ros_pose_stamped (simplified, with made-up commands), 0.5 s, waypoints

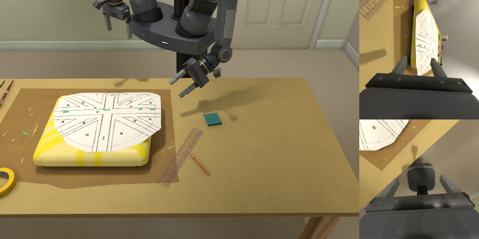R 416 4 988, 0 0 -100, 0 -100 0, 110. L 484 356 880, 82 -37 -44, 27 -43 86, 63. Camera 1275 929 1626, -60 -42 -68, -58 82 0
right_pose: {position: {x: 0.4162, y: 0.0038, z: 0.9877}, orientation: {x: 1.000, y: 0.000, z: -0.001, w: 0.001}}
right_gripper: {position: 0.1100}
left_pose: {position: {x: 0.4839, y: 0.3561, z: 0.8800}, orientation: {x: 0.771, y: 0.355, z: 0.347, w: 0.400}}
left_gripper: {position: 0.0626}

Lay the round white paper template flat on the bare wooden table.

right_pose: {position: {x: 0.4152, y: 0.0023, z: 0.9882}, orientation: {x: 1.000, y: 0.000, z: -0.001, w: 0.000}}
left_pose: {position: {x: 0.5574, y: 0.3432, z: 0.8464}, orientation: {x: 0.649, y: 0.421, z: 0.418, w: 0.477}}
